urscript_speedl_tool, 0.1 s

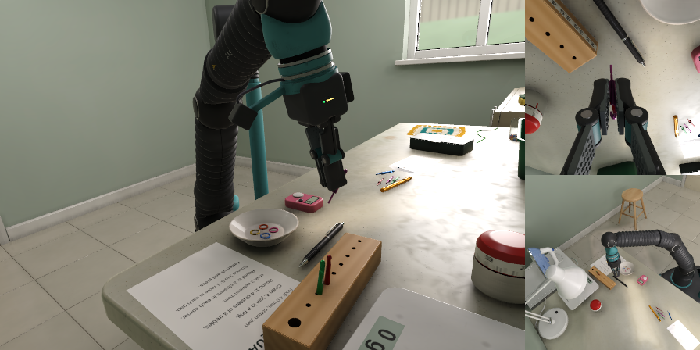R 82 151 423, 22 97 8, -35 0 94, 5. Camera 261, -2 32 95, 100 8 0

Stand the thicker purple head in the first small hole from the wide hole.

speedl(in_tool([0.167, -0.177, -0.051, 0.17, -0.86, 0.43]), a=5)
rq_move(255)
